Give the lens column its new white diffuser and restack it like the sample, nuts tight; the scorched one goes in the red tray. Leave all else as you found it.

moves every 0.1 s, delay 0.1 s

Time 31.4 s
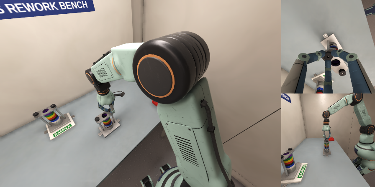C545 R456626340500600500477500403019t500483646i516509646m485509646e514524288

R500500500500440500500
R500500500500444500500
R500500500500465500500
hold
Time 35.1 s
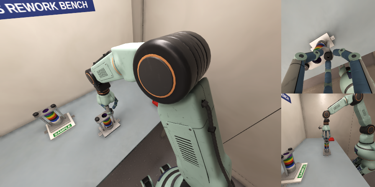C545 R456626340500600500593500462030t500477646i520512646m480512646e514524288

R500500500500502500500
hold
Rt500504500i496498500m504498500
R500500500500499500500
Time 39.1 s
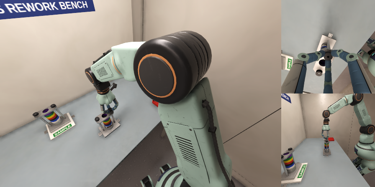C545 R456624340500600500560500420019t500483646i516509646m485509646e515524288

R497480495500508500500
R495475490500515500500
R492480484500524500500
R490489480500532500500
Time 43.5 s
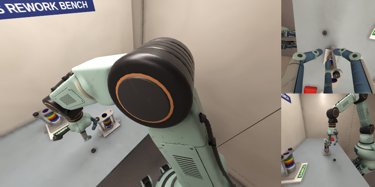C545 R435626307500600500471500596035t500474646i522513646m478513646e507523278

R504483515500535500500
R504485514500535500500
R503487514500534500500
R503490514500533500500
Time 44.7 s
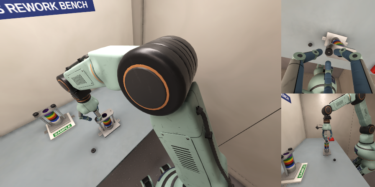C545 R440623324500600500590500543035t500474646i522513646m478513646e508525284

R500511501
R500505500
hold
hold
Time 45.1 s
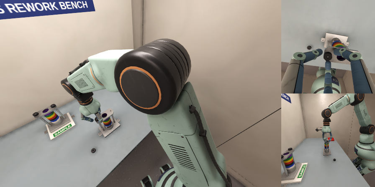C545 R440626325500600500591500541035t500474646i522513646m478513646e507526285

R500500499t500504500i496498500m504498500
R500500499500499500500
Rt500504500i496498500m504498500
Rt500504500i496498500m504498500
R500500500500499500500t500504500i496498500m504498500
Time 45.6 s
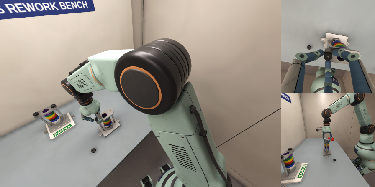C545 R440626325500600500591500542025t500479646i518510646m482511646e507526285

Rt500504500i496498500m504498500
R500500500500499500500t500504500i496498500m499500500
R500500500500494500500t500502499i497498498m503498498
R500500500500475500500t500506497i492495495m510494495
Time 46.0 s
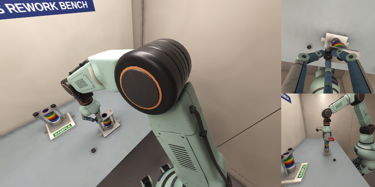C545 R440626325500600500589500546021t500482647i515509647m482510647e507526285

R500500500500455500500t500508496i489493494m514492494
R500500500500446500500t500508496i490493495m513494494
R500500500500444500500t500509496i489492494m514494494
R500500500501444500500t500511495i488492493m515493492
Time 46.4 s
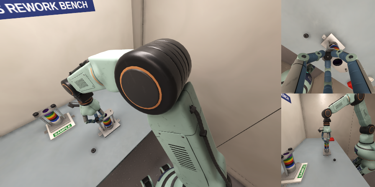C545 R440626324500600500544500590019t500482646i514509646m483509646e507526285

R500499500501444500500t500512494i486491492m517492491
R500499500500444500500
R500500501500443499500
R500500501500443499500
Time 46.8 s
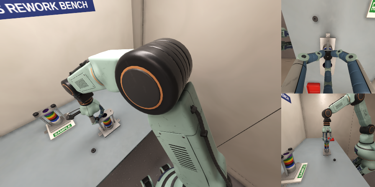C545 R440626324500600500453500588019t500482646i514508646m484508646e507526285

R500499501500443500500
R500499501501444500500
R500500501501444500500
R500500501500444500500m515493492
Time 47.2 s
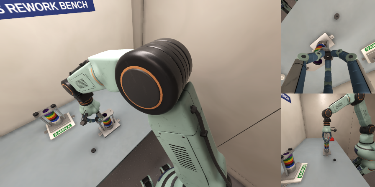C545 R440626324500600500405500532019t500482646i515508646m485509646e507526285

R500499501500444500500
R499499501501444500500
R499500501501443500500
R499500501501443500500
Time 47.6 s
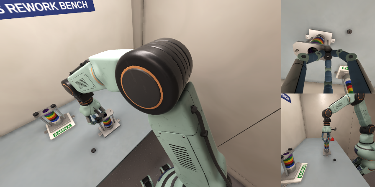C545 R440626324500600500413500451019t500482646i515508646m485509646e507526285

R499499501501443500500
R499499501501443499500i484492491m514491492
R499500501501444499500
R499500501500443500500
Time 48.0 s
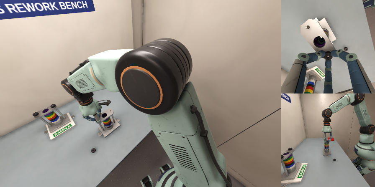C545 R440626324500600500480500402019t500483646i515508646m485509646e507526285

R499499501500443500500
R499499500501443500500
R499500500501448500500
R499500500500468500500
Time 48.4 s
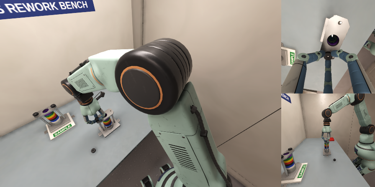C545 R440626324500600500560500420019t500483646i515509646m484509646e507526284

R499499500500489500500
hold
hold
Rt500509496i488493494m512494494
R499499500500506501500t500503499i496497498m504498498
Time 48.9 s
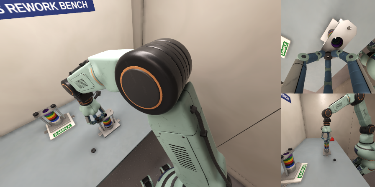C545 R440626324500600500574500433019t500483646i515509646m484509646e507526284

R499499500500527501500t500499500i501500500m499500500
R499499500500549500500t500497500i502502500m497501500
R499500500499558500500t500496500i502502500m496501500
R500501500499560500500
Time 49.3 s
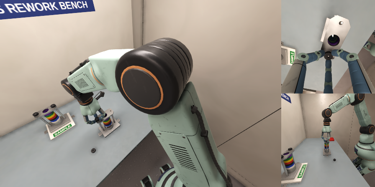C545 R440626325500600500544500410023t500481646i518509647m483511647e507526284

R500500500500560500500t500499500
R500500500500560500500
R500500500500559501500
R500500500500560501500t500499500i501501500
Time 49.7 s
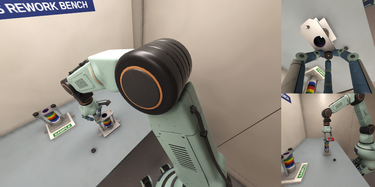C545 R440626325500600500447500415028t500479646i518511647m480512646e507526284

R500500500499560500500
R500500500499560500500i501501500
R500500500499560500500t500499500
R500500500500560501500i501500500
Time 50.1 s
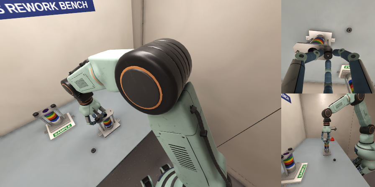C545 R440626325500600500403500477029t500478646i519512647m480512646e507526284

R500500500500560501500i501500500
R500500500499559500500
R500500500499560500500t500499501
R500500500500559500500
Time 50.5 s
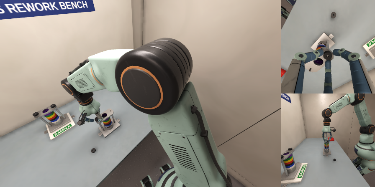C545 R440626324500600500429500570030t500477646i520512647m480512646e507526285

R500500500500560501500
R500500500500560501500
R500500500499560500500
R500500500499560500500
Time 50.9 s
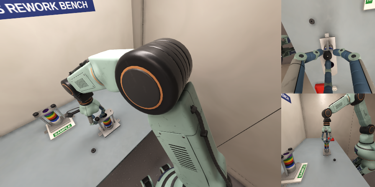C545 R440626325500600500499500600031t500476647i520512647m480512646e507526284

R500500500500559500500
R500500500500560501500
R500500500500560501500
R500500500500560500500
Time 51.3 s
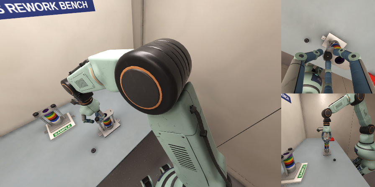C545 R440626324500600500578500563031t500476647i520512647m480512646e507526285

R500500500499560500500
R500500500500555500500
R500499500500534500500
R500500499500512500500
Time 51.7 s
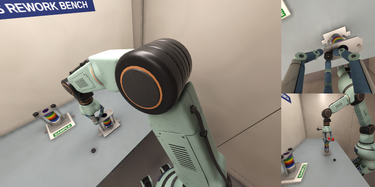C545 R440626325500600500598500480031t500476647i520512647m480512646e507526285

R500500500
hold
Rt500506500i496497500m504498500
hold
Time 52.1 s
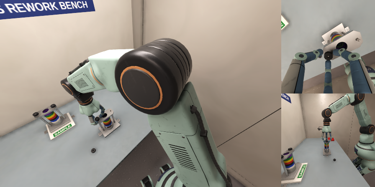C545 R440626324500600500595500470029t500477647i520511647m481511646e507526284

R500500500500499500500t500506500i495498500m504498500
R500500500500498500500t500506500i495498500m504497500
R500501500500494500500t500502500i499500500m501499500
R500501500500474500500t500505497i493496496m507496496
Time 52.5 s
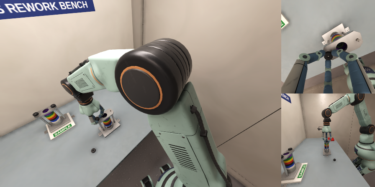C545 R440626325500600500596500472021t500483648i516510647m483510647e507526284

R501501500500452500500t500510494i487492492m514493492
R500500500500443500500t500514493i484489490m518491490
R500500500501441500500i485490491m517492491
R500500500501440500500t500513494
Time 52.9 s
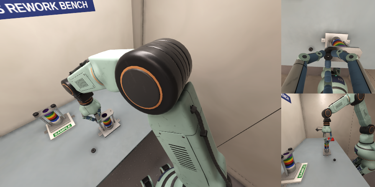C545 R440626324500600500592500540019t500484646i515509646m484509646e507526285

R500499500500440500500
R500499501500441499500
R500500501501440499500
R500500501501440500500
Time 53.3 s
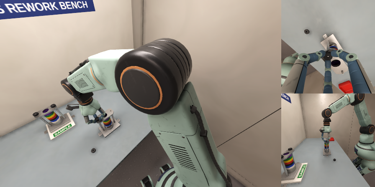C545 R440626324500600500515500599019t500483646i515508646m484509646e507526285

R500499501500440500500
R500499501500441500500
R500500501500440500500
R500499501501440500500
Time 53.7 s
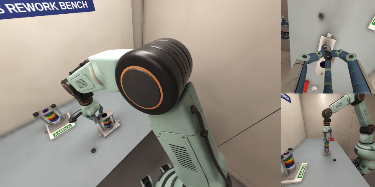C545 R440626324500600500432500573019t500483647i515508646m484509646e507526285

R499499501501441500500
R499500501501441500500
R499500501500441500500
R499499501500441499500
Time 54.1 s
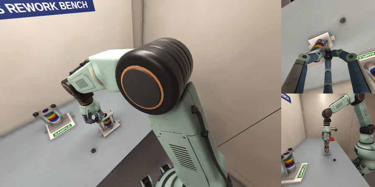C545 R440626324500600500400500493019t500483647i515508646m485509646e507526285

R499499501501440500500
R499500500501440500500
R499500500501441500500
R499499500500441500500
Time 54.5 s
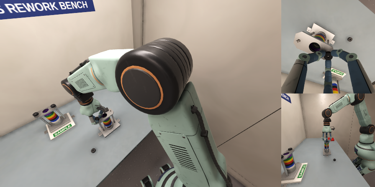C545 R440626324500600500435500424019t500483647i516508646m485509646e507526284

R499499500500440500500
R499500500501440500500
R499500500501440500500
R500499500500441500500
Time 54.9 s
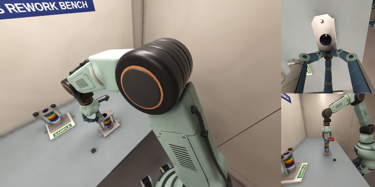C545 R440626324500600500519500402019t500483647i516508646m485509646e507526284

R500499500500444500500
R500500500501465500500
hold
R500500500500498500500
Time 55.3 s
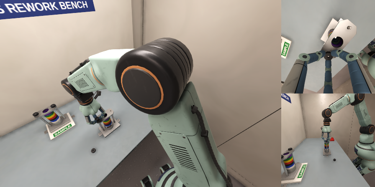C545 R440626324500600500574500433019t500484646i516508646m485509646e508525284

hold
hold
R500499500500502500500t500510495i488494494m511493494
R500499500500506500500t500503498i496498498m504498498
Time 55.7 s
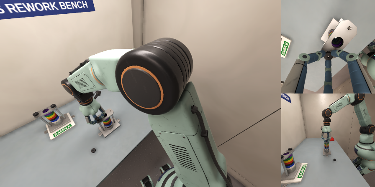C545 R440626324500600500574500433019t500484646i516508646m485509646e508525284

R500500500500526500500t500499500i501501500m499500500
R500500500499548500500t500497500i502502500m497501500
R500500500499557500500t500496500i503502500m496501500
R500500500500560500500m497501500
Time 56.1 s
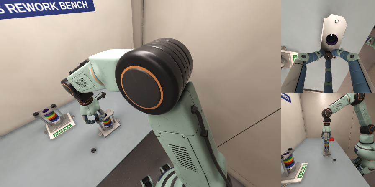C545 R440626324500600500534500406024t500481647i518509646m483511646e507526284

R500500500500560500500t500497500m499501500
R500500500500559501500
R500500500500559501500i500501500
R500500500499559500500m499500500
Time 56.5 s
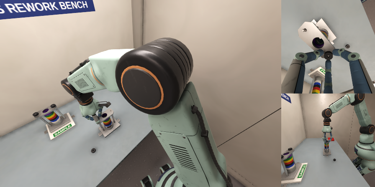C545 R440626325500600501447500415029t500477647i520511646m481512646e508525284

R500500500499559500500
R500500500499560500500
R500500500500560501500
R500500500500559501500
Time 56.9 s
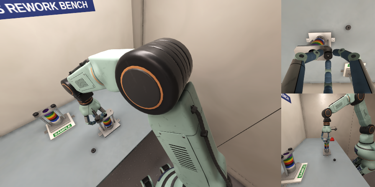C545 R440626324500600500401500489030t500477647i520511646m480512646e507526284

R500500500499559500500
R500500500499559500500
R500500500500560500500
R500500500500559501500
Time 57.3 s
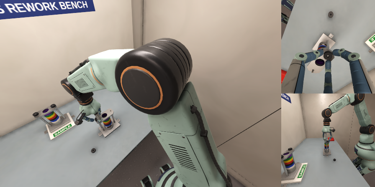C545 R440626324500600500438500578030t500477647i520511646m480512646e507526284

R500500500500559501500
R500500500499559500500
R500500500499560500500
R500500500500559501500
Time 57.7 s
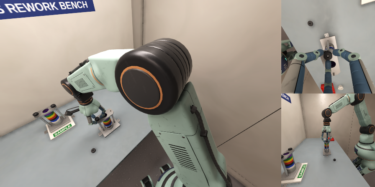C545 R440626324500600500510500599030t500477647i520511646m480512646e507526284

R500500500500560501500
R500500500500559500500
R500500500499560500500
R500500500500560501500
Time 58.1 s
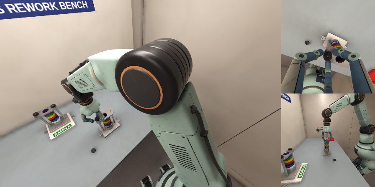C545 R440626324500600500590500543030t500477647i520511646m480512646e507526285

R500500500500559500500
R500500500499555500500
R500500500500534500500
R500499500500513500500
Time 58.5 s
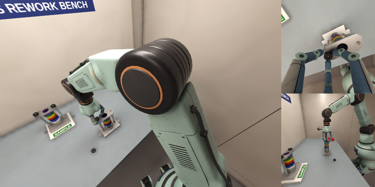C545 R440626325500600500597500474030t500477647i520511646m480512646e507526285

hold
hold
R500501500500499500500t500505500i496498500m504498500
hold
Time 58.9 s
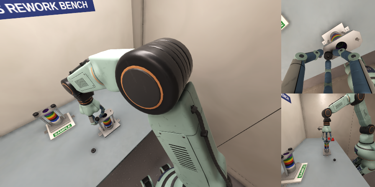C545 R440626324500600500595500470028t500478647i519511646m481511646e507526284

R500500500500498500500t500505500i496498500m504498500
R500500500500494500500t500505500i496498500m504498500
R500500500501474500500t500503499i497498499m503498499
R500500500501452500500t500507496i491494495m509495495
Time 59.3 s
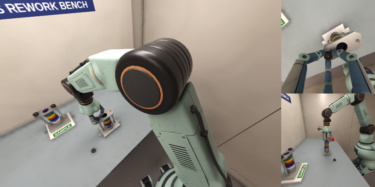C545 R440626324500600500598500478022t500482647i516510647m483510647e507526284

R500500500500442500500t500512493i486491491m516491491
R500500500500441499500t500513494i485490491m517491491
R500499500501440500500t500512494m516492491
R500499500500441500500i486491492
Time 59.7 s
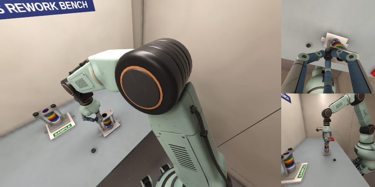C545 R440626324500600500580500560019t500483646i515509646m484509646e507526284

R500499500500440500500
R500499500500440500500m515492492
R500499500501441500500
R500499501501440500500
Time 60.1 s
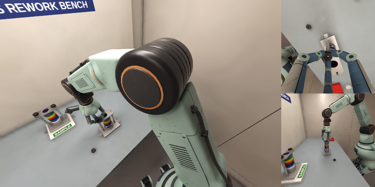C545 R440626324500600500504500600019t500483646i515509646m484509646e508525284

R500499501501440499500
R500499501500440499500
R500499500500441500500
R500499500500441500500
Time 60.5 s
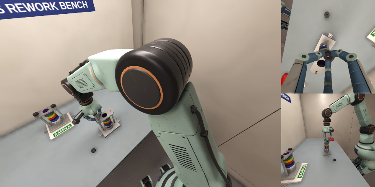C545 R440626324500600500424500565019t500483646i515508646m485509646e507526284

R500499501501440500500
R500499501501439500500
R500499500501440500500
R499499500501440499500
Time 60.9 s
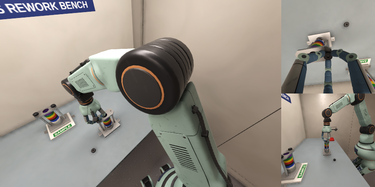C545 R440626324500600500402500481019t500483646i515508646m485509646e508525284

R499499500500441499500
R500500500500441500500
R500499500500440500500
R500499500501440500500
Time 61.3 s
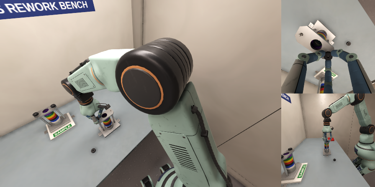C545 R440626324500600500463500407019t500483646i515508646m485509646e508525284

R499500500501440500500
R499499500501441500500
R500499500500441500500
R500499500500444500500
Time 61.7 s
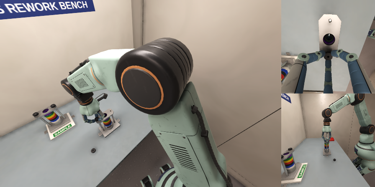C545 R440626324500600500550500413019t500483646i515508646m485509646e508525284

R500500500501465500500
R500499500501488500500
R500499500500498500500
hold
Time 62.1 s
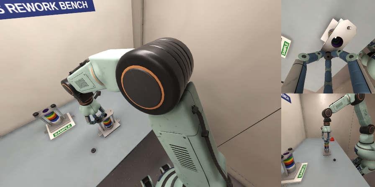C545 R440626324500600500574500433019t500483646i515509646m485509646e508525284

hold
Rm514491492
hold
Rt500506497i492496496m507495496
R500499500500501500500t500499500i499500500m501500500
R500500500500515500500t500498500i502501500m498501500
R500500500500539500500t500497500i503502500m497502500
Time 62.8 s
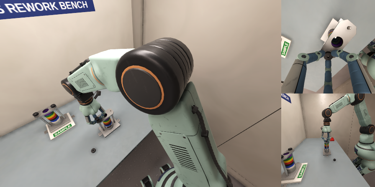C545 R440626324500600500571500430022t500481646i516509646m484510646e508525284

R500500500499554500500
R500500500499559500500
R500500500500559500500t500498500i501501500
R499500500500561500500i501501500m499500500
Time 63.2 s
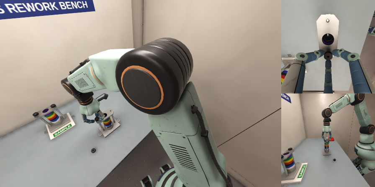C545 R440626324500600500512500401027t500479646i519511646m481512646e508525284

R499500500500560501500
R500500500500560501500
R501500500499559500500
R500500500499560500500
